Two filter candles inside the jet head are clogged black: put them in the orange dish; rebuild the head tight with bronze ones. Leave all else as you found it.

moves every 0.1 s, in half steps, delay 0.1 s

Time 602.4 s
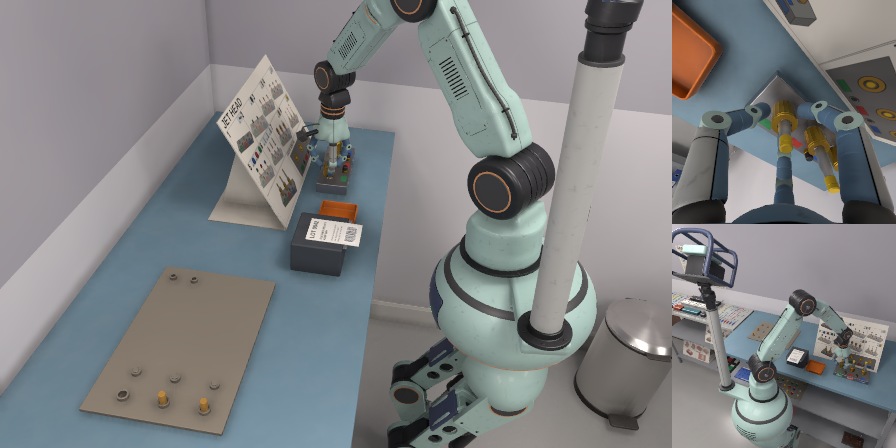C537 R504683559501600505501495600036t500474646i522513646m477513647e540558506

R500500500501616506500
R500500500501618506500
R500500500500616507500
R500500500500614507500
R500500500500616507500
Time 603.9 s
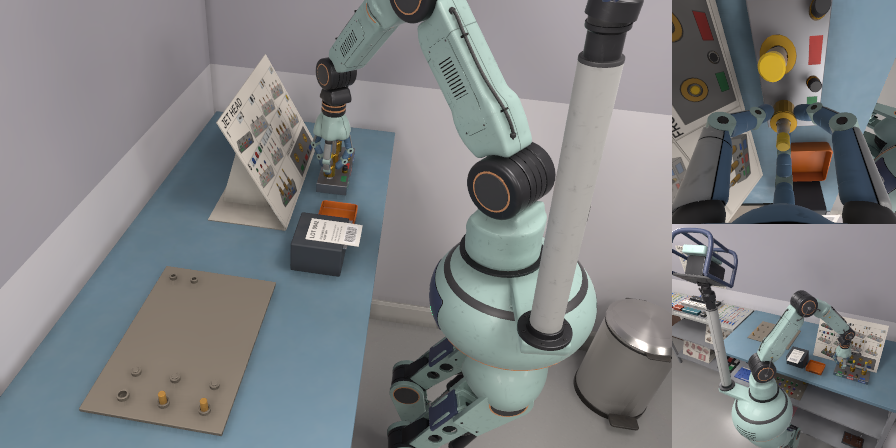C537 R505683559500600500575500434026t500479646i518511646m482510647e540559508

R500500500501386498500t500510496i490493495m513493494
R500498500500384500500t500511495i488492494m515493493
R500498500500382500500t500512495i486491493m516491492
R500500500500382500500m516491491
R500500500500382500500i486491492
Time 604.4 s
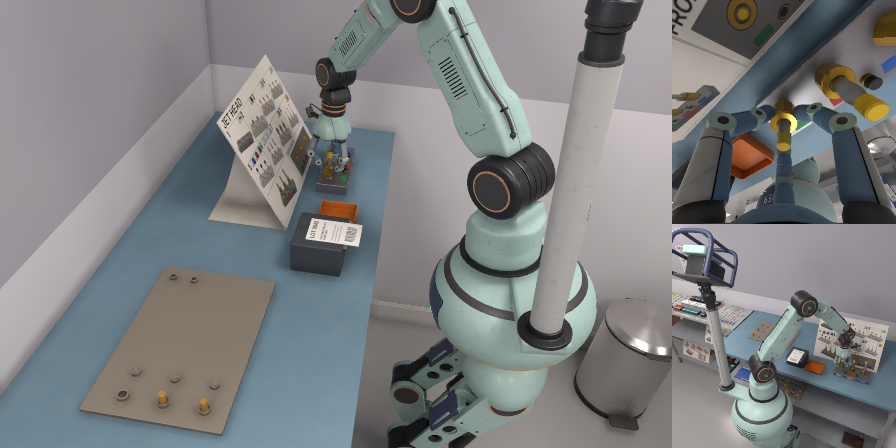C537 R505683559500600500596500529025t500479646i518510646m483510646e540559508

R500498500500382500500
R500498500503382499500
R498500499503382499500
R498498499500382500500
R500498500500384500500
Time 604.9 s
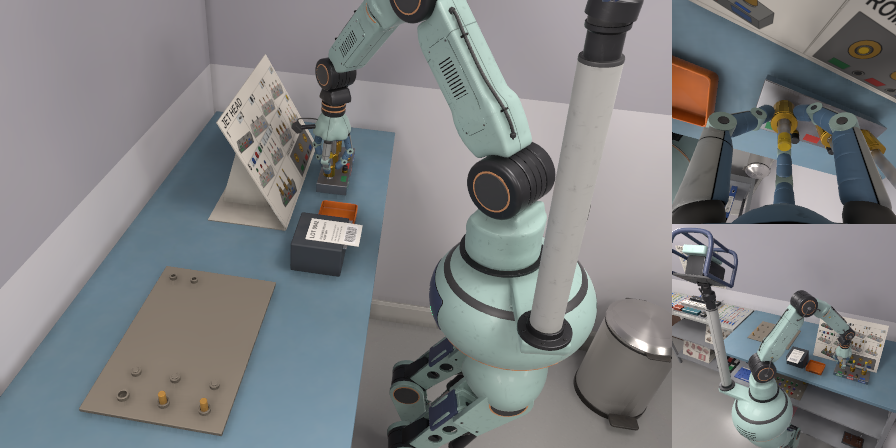C537 R505683559500600500516500599024t500480646i518510646m483510646e540559508

R500500500500384500500
R498498499501384498500
R498498499501382498500
R501500498500382500500
R501500498500382500500
